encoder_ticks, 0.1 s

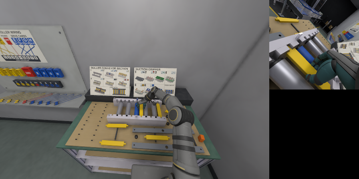R joints 12 58 30 59 13 65 -91, 574 138 93, -1 -1 -100, -1 100 -1, 25, tips 13 20 104, 18 58 105, 3 58 105. Torso joints 578. Base. Camera 27 164 715, 80 5 -60, 6 -100 0
2183,2707,2389,2718,2191,2789,1016,25,13,20,104,18,58,105,3,58,105,578,0,0,2048

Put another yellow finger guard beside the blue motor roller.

2182,2712,2389,2717,2191,2785,1014,10,14,37,99,17,47,102,3,52,103,578,0,0,2048
